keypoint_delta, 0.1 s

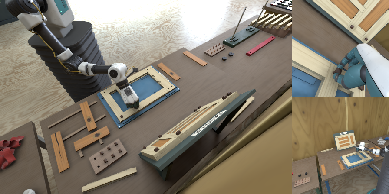R -104 686 472, 4 100 -4, 56 -6 -82, 2, tips 15 36 124, 16 59 125, 7 46 62, -10 43 56, -22 42 51. Base. Camera 1560, -5 79 61, 100 6 0

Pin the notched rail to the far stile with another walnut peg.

R500498500501499498496500505t500499500i500501501m500500500r500500500l500500500 B500500500
